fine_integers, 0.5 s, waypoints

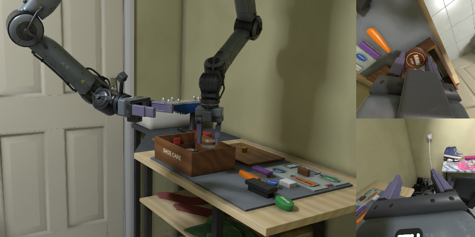R 211 -130 302, 91 42 0, 42 -91 0, 76. L 34 163 140, 0 0 -100, -71 -71 0, 54. Base. Camera 1313 -727 528, -84 50 -20, 51 86 2
21127,-12984,30172,-19818,-4413,-19777,7586,3381,16287,13952,29023,-11998,-9,5380,0,0,0

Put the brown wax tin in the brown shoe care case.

21122,-12970,30176,-19827,-4407,-19781,7586,-11985,24121,12031,29035,-12017,-18,4187,-1,-2,0
